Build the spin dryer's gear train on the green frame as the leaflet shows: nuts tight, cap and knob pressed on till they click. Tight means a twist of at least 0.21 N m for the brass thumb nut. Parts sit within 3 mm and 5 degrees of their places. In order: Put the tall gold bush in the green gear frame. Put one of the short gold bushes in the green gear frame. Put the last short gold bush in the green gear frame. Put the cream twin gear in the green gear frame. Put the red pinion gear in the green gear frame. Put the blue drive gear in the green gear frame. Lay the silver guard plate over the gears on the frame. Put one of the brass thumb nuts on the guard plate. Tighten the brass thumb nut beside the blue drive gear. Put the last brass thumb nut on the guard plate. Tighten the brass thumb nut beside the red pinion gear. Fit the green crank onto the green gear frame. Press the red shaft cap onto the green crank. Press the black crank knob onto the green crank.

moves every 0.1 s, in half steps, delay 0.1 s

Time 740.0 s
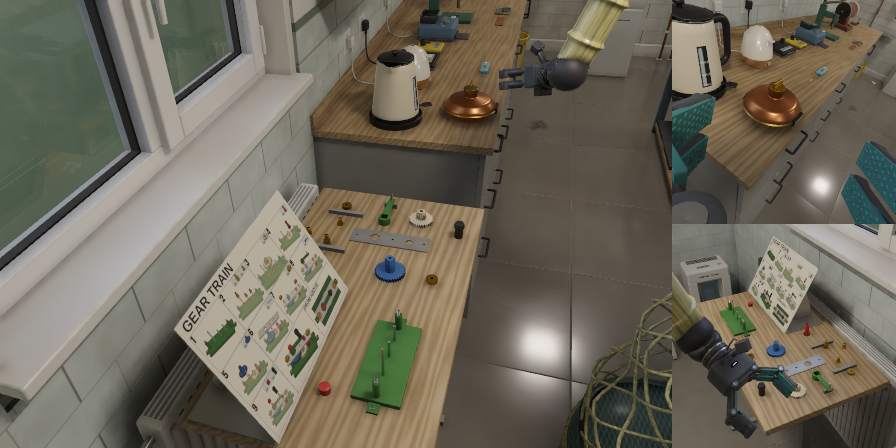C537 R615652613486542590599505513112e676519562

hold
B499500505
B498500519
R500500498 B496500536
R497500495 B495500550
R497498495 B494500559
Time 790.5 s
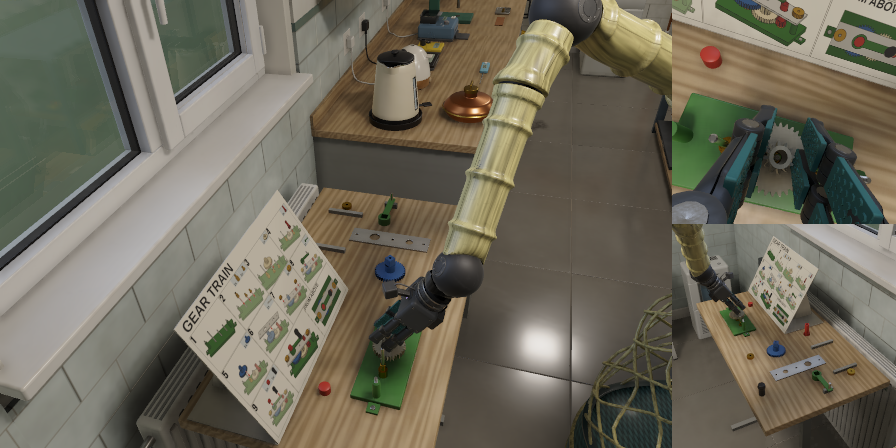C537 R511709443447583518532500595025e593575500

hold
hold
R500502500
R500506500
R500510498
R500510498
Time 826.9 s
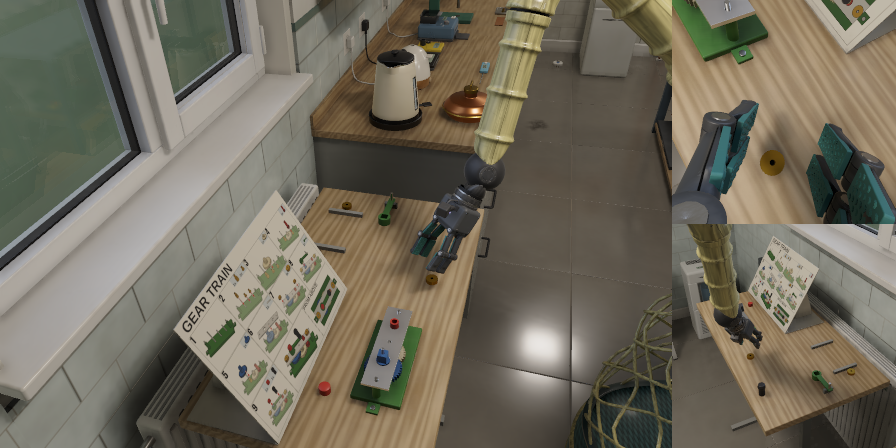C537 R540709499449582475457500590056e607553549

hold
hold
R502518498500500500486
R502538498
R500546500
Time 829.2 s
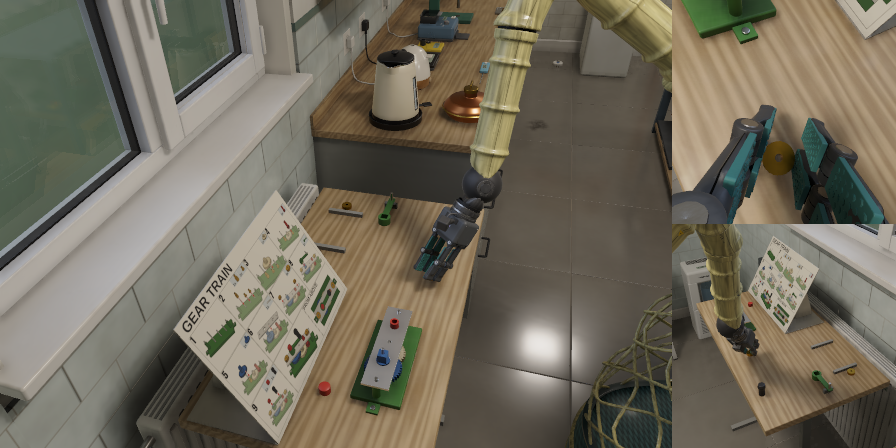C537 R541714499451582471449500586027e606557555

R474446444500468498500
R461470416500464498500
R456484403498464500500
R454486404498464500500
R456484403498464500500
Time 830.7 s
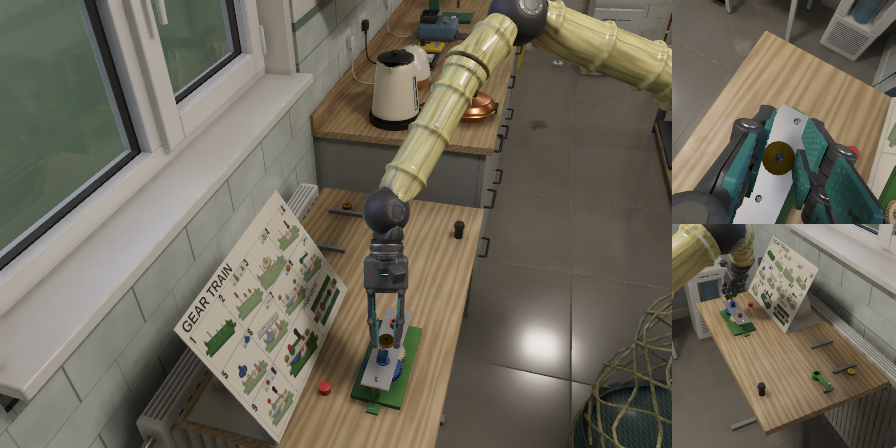C537 R508697425498583444400501504027e581594533

R483532461
R494520481
hold
R500500500500500500500
hold
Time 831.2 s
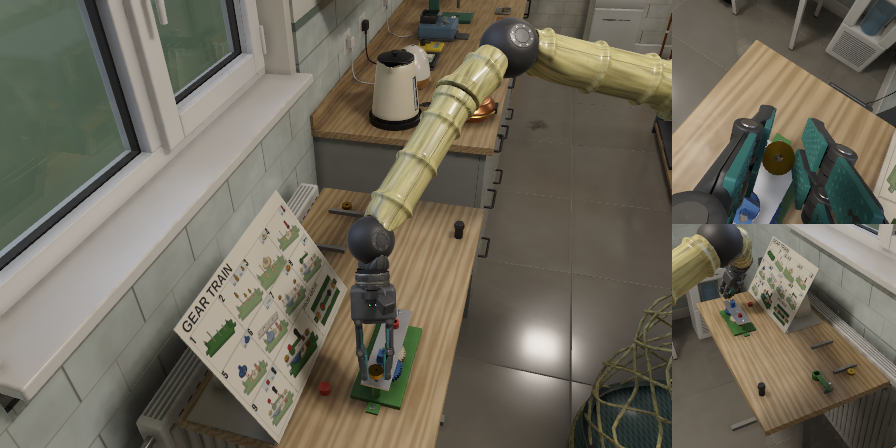C537 R505702418499582443400500501027e579599528

hold
hold
R500504502
R500508502
R500510502
R502510500
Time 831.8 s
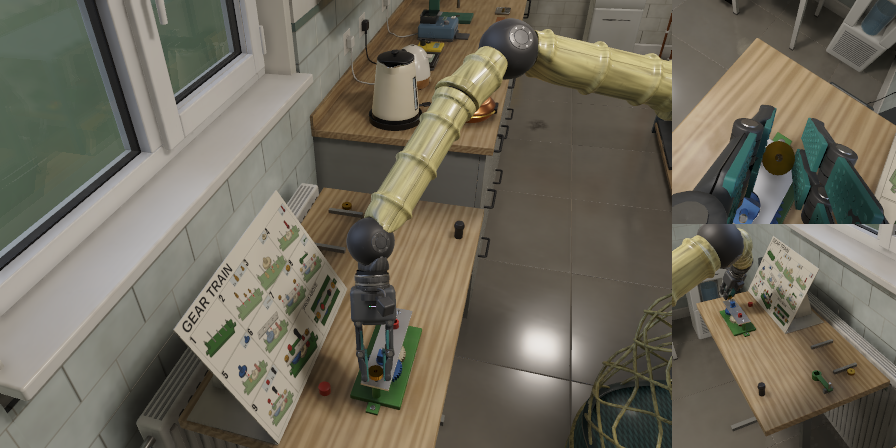C537 R505704418499582443400500501027e579600528

R502510500
R500510500
R500510500
R500500500
hold
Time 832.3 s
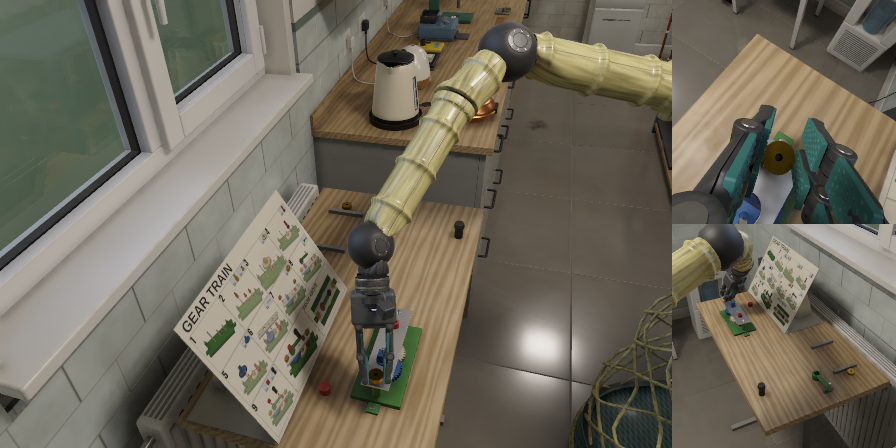C537 R505705418499582443400500501026e578602528

hold
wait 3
R500500502500512500500
R500500502500524500500
R500500502502526500500
R500498500502526500500
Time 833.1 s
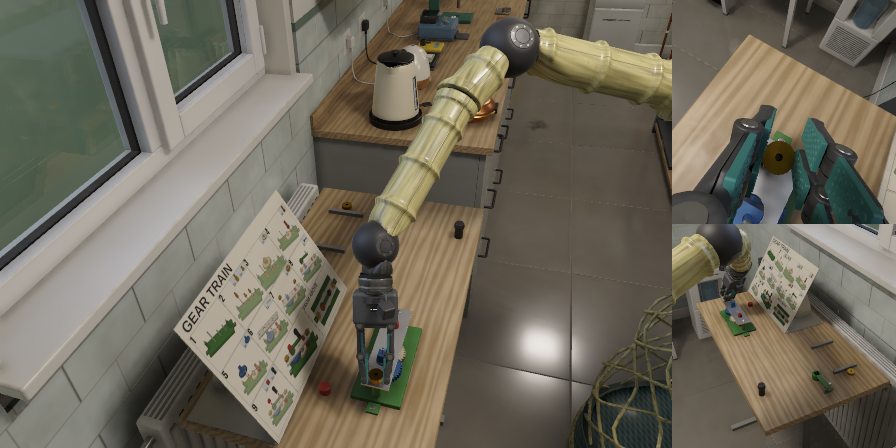C537 R505705418493582443401500512026e580596526

R500498500502528500500
R500500500502526500510
R500500500502516500500
hold
hold
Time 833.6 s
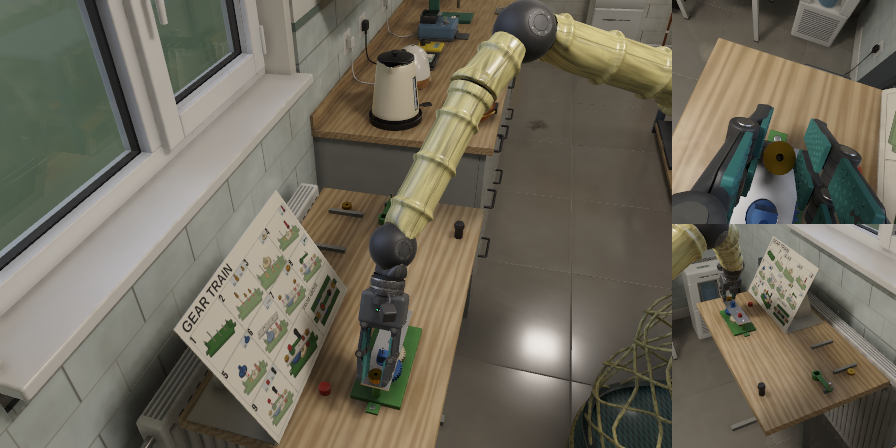C537 R505705418481582446405499532037e583589520

R500500500502500498500
R499500496511500495500
R498502492525500491500
R497502488530500489500
R497504488531500491500e517496410
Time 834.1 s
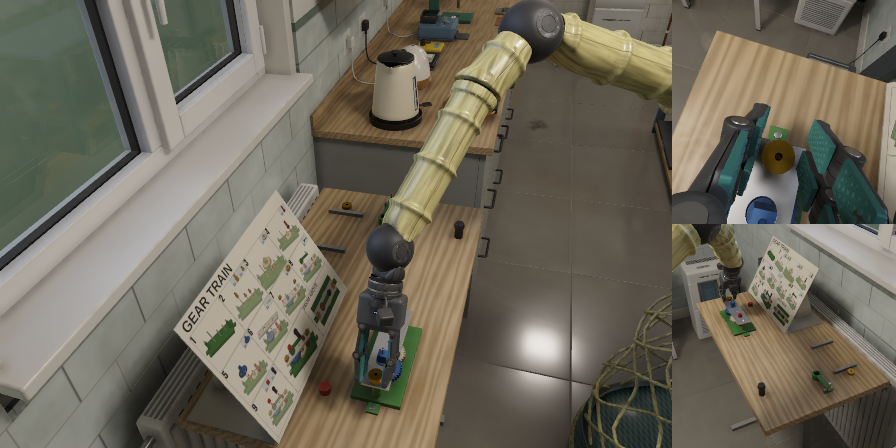C537 R504706417486589457405501532037e586586506

R496504493531500491500e515506417
R497504495530500489500e517512417
R498504492530500489500
R500506490530500489500
R498508492531500491500e506542433
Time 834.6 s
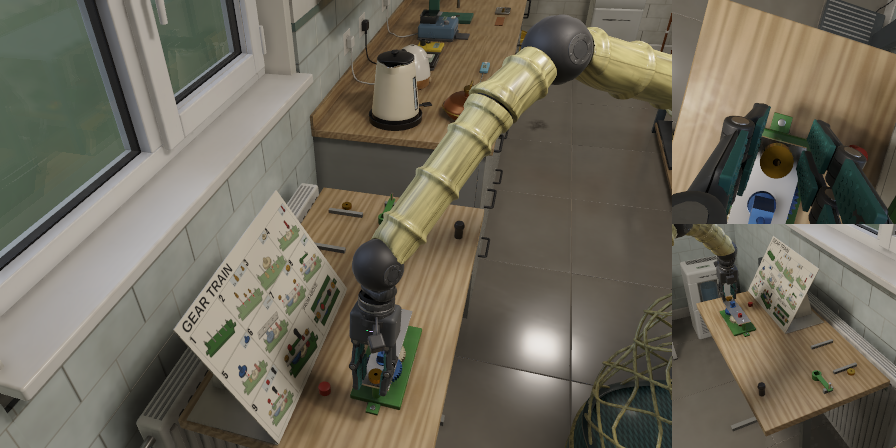C537 R504707415495598483405501532037e590591485

R498508492529500492500e498550453
R505504493519500494500
R512502497
R516498519
R519498541
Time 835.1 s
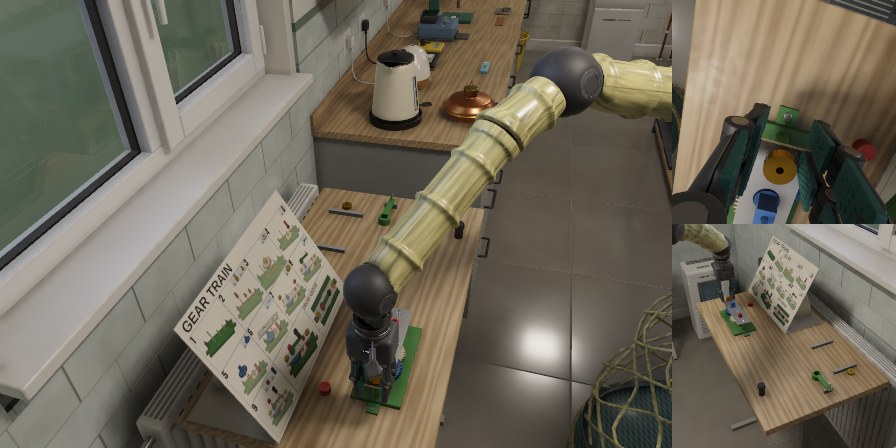C537 R505709414500600500405500532037e590595479

R521498549
R518498547
R501498533
R483498514
R477498487
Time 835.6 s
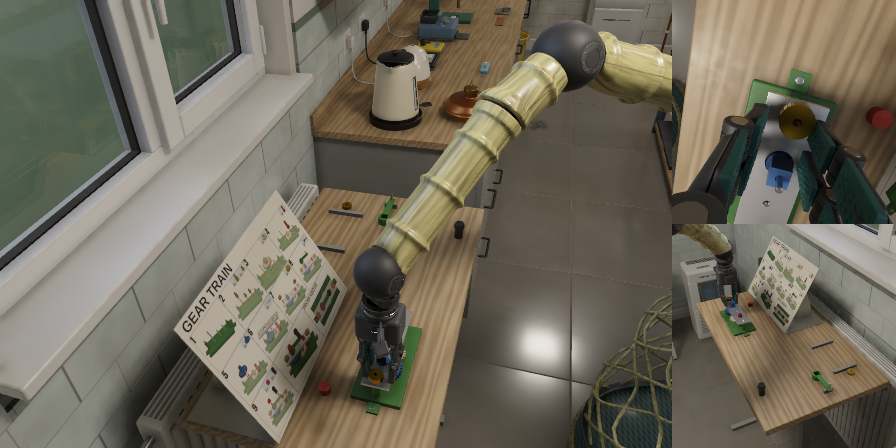C537 R507708425500600500405500532036e590590485

R479502462e492538481
R479500451
R482500455
R499500467
R517500486
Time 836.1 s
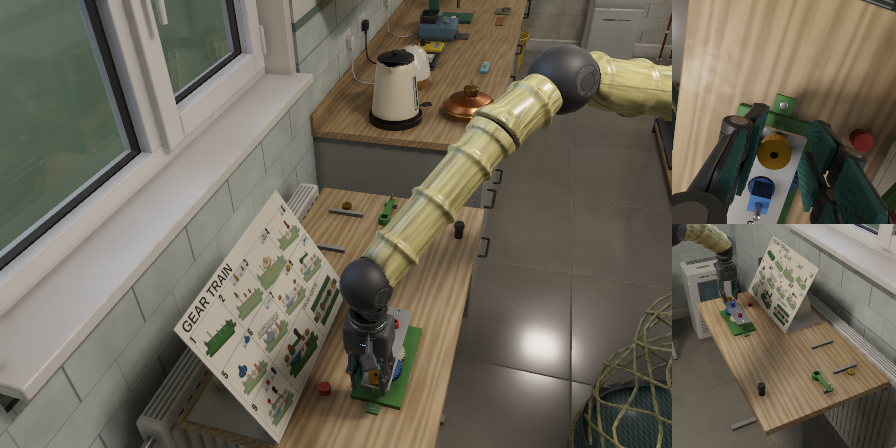C537 R502708415501600500405501532037e589598478

R525500513
R520498537
R521498549
R519498549
R501498534
